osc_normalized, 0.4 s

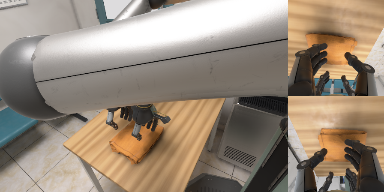R 525 -8 112, -4 2 -100, -28 -96 -1, 45, tips 0 -33 145, 23 31 146, 0 30 147, -23 31 147. L 414 20 111, 10 -4 -99, 29 96 -1, 46, tips 0 32 145, 23 -31 146, 0 -31 147, -23 -31 146. Base. Camera 245 423 618, 28 -74 -61, -95 -29 -8

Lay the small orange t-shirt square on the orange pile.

[-0.086, -0.272, 0.000, 0.000, 0.000, 0.000, 0.27, 0.000, 0.000, 0.000, 0.000, 0.000, 0.000, 0.000, 0.000, 0.000, 0.000, 0.000, 0.000, -0.106, -0.270, -0.002, 0.012, 0.020, 0.001, 0.28, 0.000, 0.000, 0.000, 0.000, 0.000, 0.000, 0.000, 0.000, 0.000, 0.000, 0.000, 0.000, 0.000, 0.000, 0.000]
